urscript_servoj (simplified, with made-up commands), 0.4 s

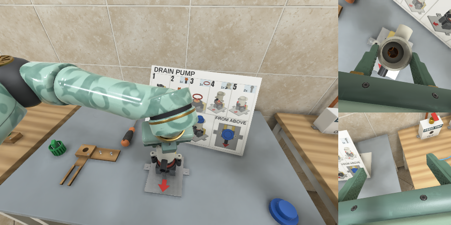R joints 67 101 -12 128 -119 96 10, 433 -422 390, 77 -7 -64, -8 -100 3, 110. L joints 111 20 -93 121 -147 119 74, 462 58 157, 42 12 -90, 26 -96 0, 57. Torso joints 242. Base. Head 8 39. Camera 193 12 487, 77 10 -63, 13 -99 0
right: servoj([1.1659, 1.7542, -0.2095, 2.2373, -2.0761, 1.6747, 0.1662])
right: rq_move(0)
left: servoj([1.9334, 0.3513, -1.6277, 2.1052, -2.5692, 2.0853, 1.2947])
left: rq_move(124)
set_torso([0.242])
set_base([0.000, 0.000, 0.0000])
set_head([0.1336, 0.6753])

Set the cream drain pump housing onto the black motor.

right: servoj([1.1690, 1.7551, -0.2154, 2.2382, -2.0755, 1.6716, 0.1675])
left: servoj([1.9182, 0.3475, -1.6482, 2.1072, -2.5834, 2.0670, 1.3154])
left: rq_move(147)
set_base([0.000, 0.000, 0.0001])
